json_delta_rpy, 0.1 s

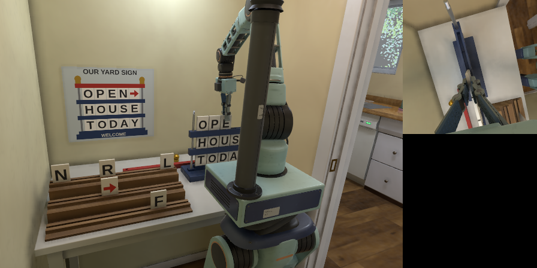R 487 -112 289, -1 -11 -99, -100 -1 1, 7. Base. Camera -571 482 572, 87 -39 -30, -39 -92 6

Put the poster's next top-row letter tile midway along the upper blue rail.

{"arm": {"position": {"x": 0.8, "y": -0.5, "z": 0.2}, "grip": 0.18}}
